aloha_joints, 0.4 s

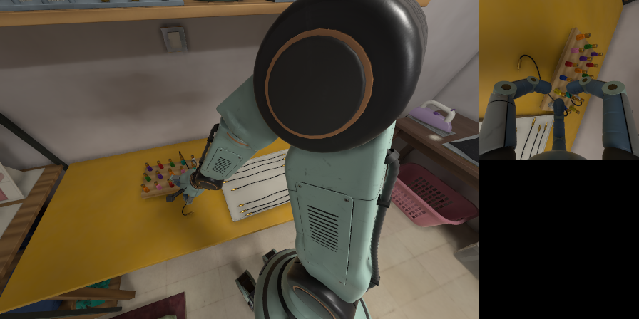R joints -15 8 137 -30 -14 63, 429 161 174, 56 31 -77, 82 -37 44, 26, tips 0 -21 133, 18 11 133, -18 10 133. Torso joints 266. Base. Head -34 49. Camera 37 166 713, 55 -37 -75, -56 -83 0
[-0.267, 0.141, 2.397, -0.527, -0.242, 1.107, 0.18, 0.000, -0.021, 0.133, 0.018, 0.011, 0.133, -0.018, 0.010, 0.133, 0.266, 0.000, 0.000, 0.000, -0.595, 0.851]

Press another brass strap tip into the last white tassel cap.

[-0.445, 0.437, 2.017, -0.339, 0.453, 0.889, 0.19, 0.000, -0.022, 0.132, 0.018, 0.011, 0.133, -0.018, 0.011, 0.133, 0.266, 0.000, 0.000, 0.000, -0.593, 0.851]
